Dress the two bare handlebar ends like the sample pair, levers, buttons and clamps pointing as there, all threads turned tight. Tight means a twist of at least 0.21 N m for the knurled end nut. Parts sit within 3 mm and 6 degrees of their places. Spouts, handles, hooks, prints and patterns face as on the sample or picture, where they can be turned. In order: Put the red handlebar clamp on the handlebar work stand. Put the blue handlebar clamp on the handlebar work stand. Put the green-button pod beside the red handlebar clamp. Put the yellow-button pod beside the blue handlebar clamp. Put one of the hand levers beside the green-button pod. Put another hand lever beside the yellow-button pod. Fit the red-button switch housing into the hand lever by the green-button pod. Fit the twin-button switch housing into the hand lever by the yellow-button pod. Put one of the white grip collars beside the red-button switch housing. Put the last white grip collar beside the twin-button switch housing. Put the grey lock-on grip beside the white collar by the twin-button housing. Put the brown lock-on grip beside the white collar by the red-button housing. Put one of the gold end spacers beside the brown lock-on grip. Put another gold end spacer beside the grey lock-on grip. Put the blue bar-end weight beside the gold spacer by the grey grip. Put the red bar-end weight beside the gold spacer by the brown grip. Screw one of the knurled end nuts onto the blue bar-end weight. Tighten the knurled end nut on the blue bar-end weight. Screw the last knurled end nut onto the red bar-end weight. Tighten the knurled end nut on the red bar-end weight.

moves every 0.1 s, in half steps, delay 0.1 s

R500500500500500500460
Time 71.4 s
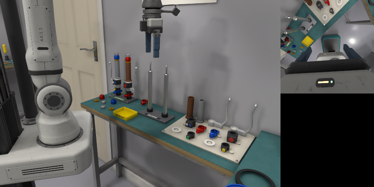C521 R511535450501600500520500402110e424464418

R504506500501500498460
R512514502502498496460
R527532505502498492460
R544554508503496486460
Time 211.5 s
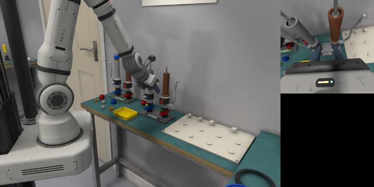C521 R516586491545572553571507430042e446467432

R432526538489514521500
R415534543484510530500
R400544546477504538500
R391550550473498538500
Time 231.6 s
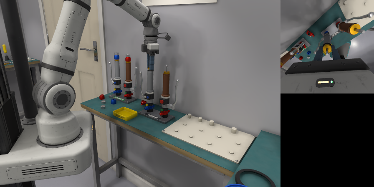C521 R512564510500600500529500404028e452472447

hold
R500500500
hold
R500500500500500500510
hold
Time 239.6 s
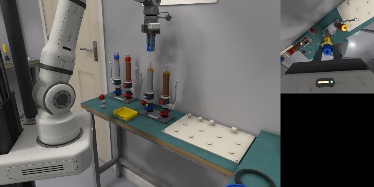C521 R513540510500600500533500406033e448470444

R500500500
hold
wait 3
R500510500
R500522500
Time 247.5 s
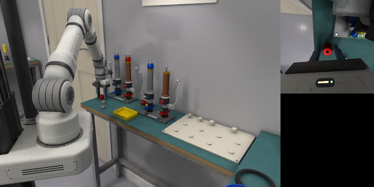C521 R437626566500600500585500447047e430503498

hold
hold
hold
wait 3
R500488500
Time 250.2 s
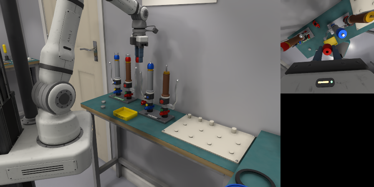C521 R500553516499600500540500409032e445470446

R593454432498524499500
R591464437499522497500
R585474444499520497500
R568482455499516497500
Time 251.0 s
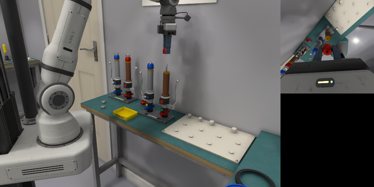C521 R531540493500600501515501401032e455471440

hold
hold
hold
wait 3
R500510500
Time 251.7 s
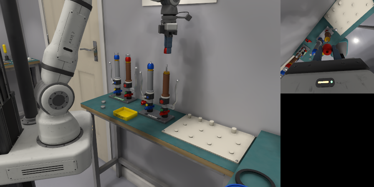C521 R532540493500600500514500401032e455471440

R500522500
R500540500
R500552500
R500548500
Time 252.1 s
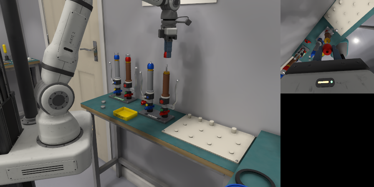C521 R532546493500600500514500401032e456472441

R500536500
R500522500
R500514500
hold
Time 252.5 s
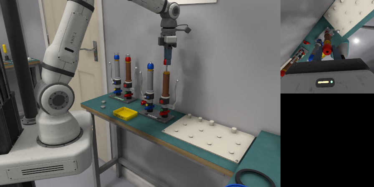C521 R532553493500600500514500401032e457472442

hold
hold
R500506500
R500516500
R500528500
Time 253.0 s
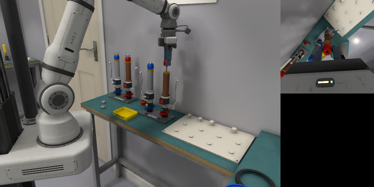C521 R532554493500600500514500401032e458473442

R498534499
R498536499
R498542499
R502532501
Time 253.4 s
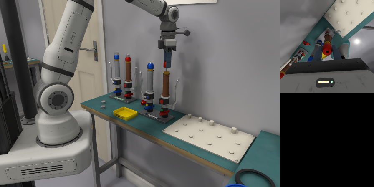C521 R531558493501600501514501401032e458473442

hold
hold
hold
hold
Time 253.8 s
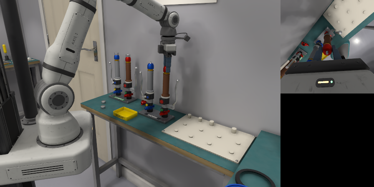C521 R532562493500600500514500401032e459474443

hold
R500498500
hold
hold
R500498500
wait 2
R500500500500500500511
hold
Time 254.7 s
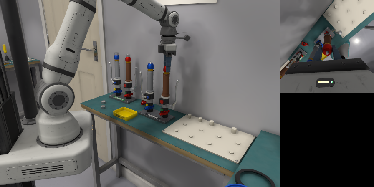C521 R532562493500600500514500401032e459473443

hold
hold
hold
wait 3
R500486500
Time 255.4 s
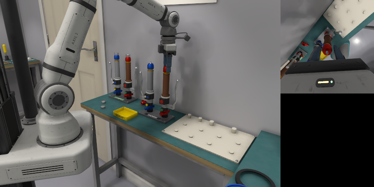C521 R532562493500600500514500401043e459473443

R500472500
R497454501
R493444501499496502497
R470454504496482503500
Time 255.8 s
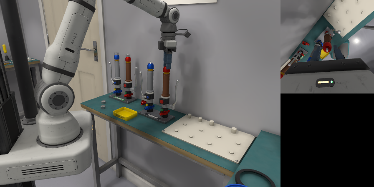C521 R532556493500600500514500401043e458473442

R444474511495462504500
R411496518493440508500
R389516524492424511500
R383532535493416512500
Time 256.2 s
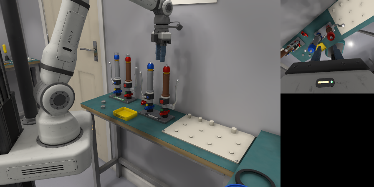C521 R520550495497600497540498409040e451470441

R388544544496412512500
R396556550501412512500
R405566558503412511500
R414574563503412511500
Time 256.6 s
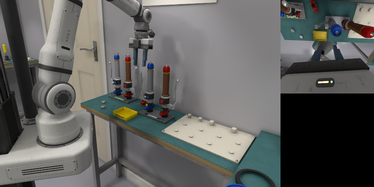C521 R496559505494599490588501452040e444469443

R417580565504412509500
R418582563507412508500
R421582562510412507500
R421584562508414507500
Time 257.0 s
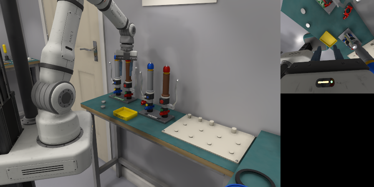C521 R478576518495599488598507516040e443472454

R422584565509414505500
R422584565511414506500
R421582562512414504500
R425580559512416502500
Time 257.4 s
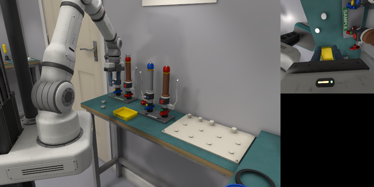C521 R461594532497600491568508573040e439478468

R431574556512422502500
R447560544511438501500
R462544532507454499500
R476526519504472500500
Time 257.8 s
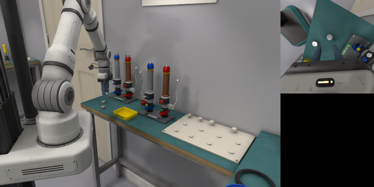C521 R446610543500600498517502598040e434486480

R487512511504486502500
R495504504502494501500
hold
hold
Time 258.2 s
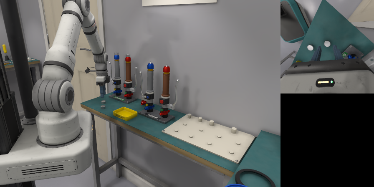C521 R442614546500600500503500600040e433488483

hold
hold
R500510500
R500524500
R500540500
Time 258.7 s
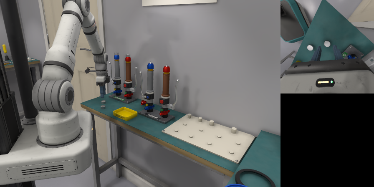C521 R442615546500600500503500600040e433488484

R500548500
R501542498
R501530498
R500514500
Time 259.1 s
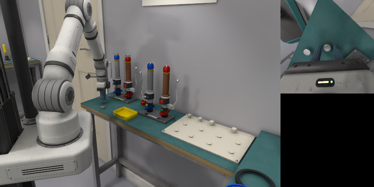C521 R442624546500600500503500600040e434493488

hold
hold
hold
R500500500500500500477
hold
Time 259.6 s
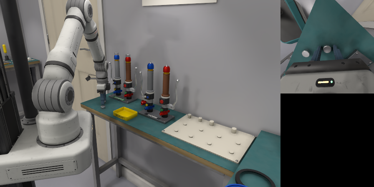C521 R442626546500600500503500600040e434494489

hold
hold
hold
hold
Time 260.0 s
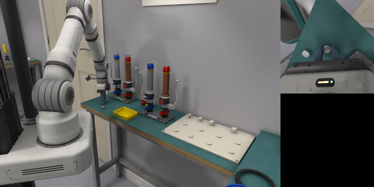C521 R442626546500600500503500600027e434494490

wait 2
R500486500
R503472499
R513448493500498500500
R528430486500494500500
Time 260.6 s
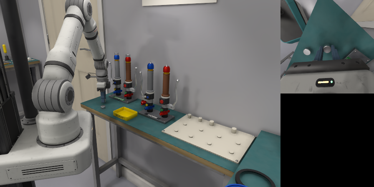C521 R443622546500600500503500600027e434492488

R553416474499488502500
R572412464499482502500
R581408460500480500500
R583408461498480499500
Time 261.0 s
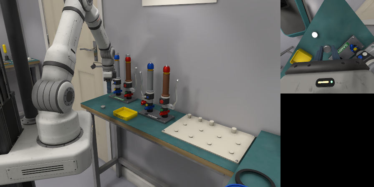C521 R455604540499600500492500600027e437483476

R583408461498480499500
R583410461498480499500
R582410458500480500500
R583410456500480500500
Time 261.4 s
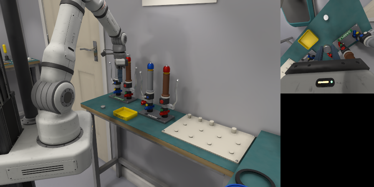C521 R473584531499600499478501597027e441475462

R583410456500480500500
R583410456498480499500
R583412456499480497500
R581412455501480498500
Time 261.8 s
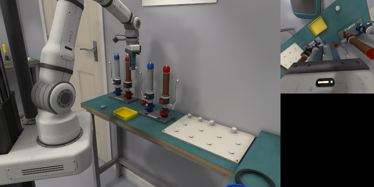C521 R491564521500600499463501593027e444471451

R577416458500482500500
R573426462500482500500
R561444471500484500500
R546458477500488500500
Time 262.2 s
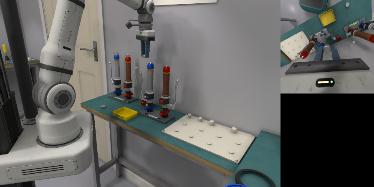C521 R507547512500600500451500587027e446470445

R527476487500492500500
R514488494
hold
hold
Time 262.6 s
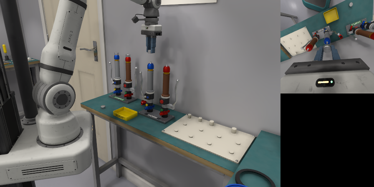C521 R513542510500600500446500584027e449470444

R500500500
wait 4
R500508500
R498520499
R498534499
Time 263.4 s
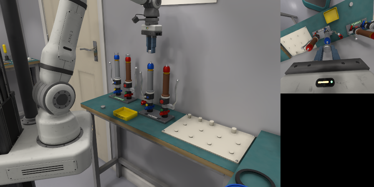C521 R513543510500600500446500584027e449470444

R498544499
R500540500
R500530500
R500520500
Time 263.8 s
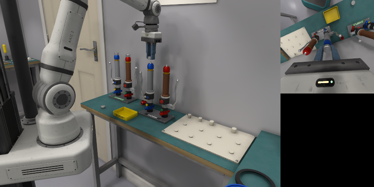C521 R513551510500600500446500584027e450471445

R500514500
hold
hold
hold
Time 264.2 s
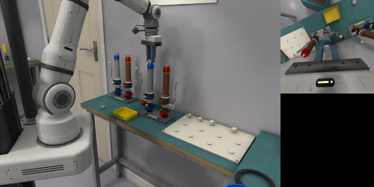C521 R513554510500600500446500584027e450471446

R500500500
R500500500500506500500
R500500500500548500500
R500502500500592500500
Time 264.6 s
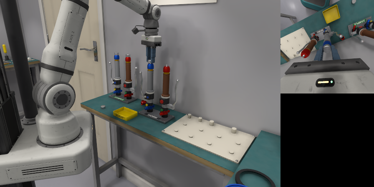C521 R513554510500600500452500587026e450471446

R500502500498614499500
R500502500498618499500
R500502500498618499500
R500502500498618499500
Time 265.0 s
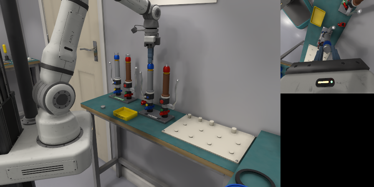C521 R513555510500600500533500595026e450471446

R500502500499618502500
R500502500499618502500
R500502500497618501500
R500502500497618501500
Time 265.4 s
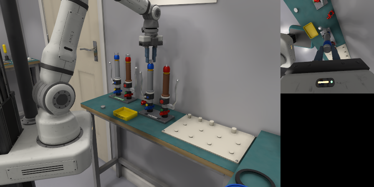C521 R513555510500600500594500535026e450471446

R500502500499618502500
R500502500500618500500
R500502500499618502500
R500502500499618502500
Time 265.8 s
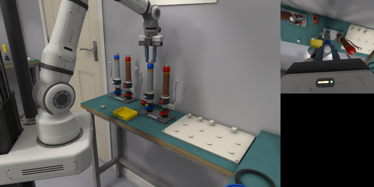C521 R513555510500600500587500450026e450471446

R500502500500618500500
R500502500500618500500
R500502500499618502500
R500502500499618502500
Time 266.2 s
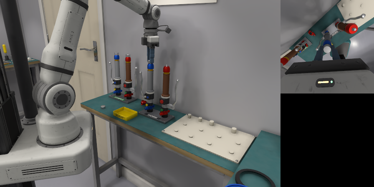C521 R513555510500600500517500401026e450471446

R500502500497618501500
R500502500497618501500
R500502500499618502500
R500502500500618500500
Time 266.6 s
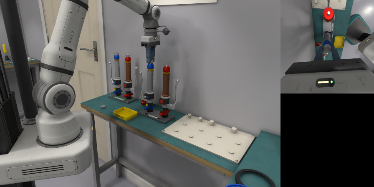C521 R513555510500600500435500424026e450471446

R500502500497618501500
R500502500499618502500
R500502500500618500500
R500502500499612502510
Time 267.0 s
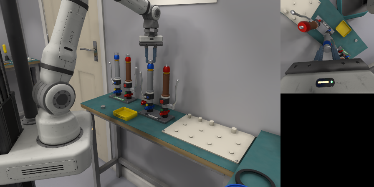C521 R513555510500600500400500502026e450471446

R500502500499578502507
hold
R500502500500466500500
R500500500500410500500
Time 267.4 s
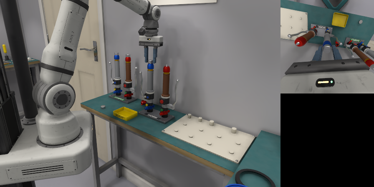C521 R513555510500600500409500543033e450471446

R498498499500386500500
R500498500502382501500
R500498500502382501500
R500500500502382501500
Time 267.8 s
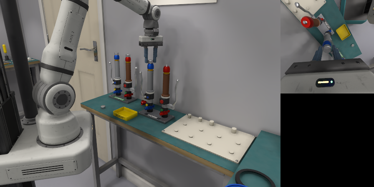C521 R513555510500600500408500462033e450471446

R500500500501382498500
R500500500501382498500
R500500500500382500500
R500500500500384500500
